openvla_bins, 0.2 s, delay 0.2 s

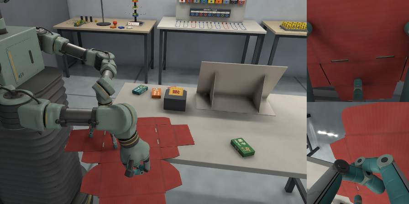R -28 238 760, 27 82 51, -80 -10 59, 88, tips 0 30 97, -13 -6 113, -96 55 128. L -205 153 1073, -1 86 50, 49 44 -75, 142, tips 0 83 146, 71 -41 146, -71 -41 147. Base. Camera 1469, 1 -86 -50

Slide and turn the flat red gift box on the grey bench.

128 128 128 128 128 128 162 128 128 127 128 128 128 128 128 128 127 128 128 129 125 127 255 128 127 128 128 128 128 128 128 128 128 128 128
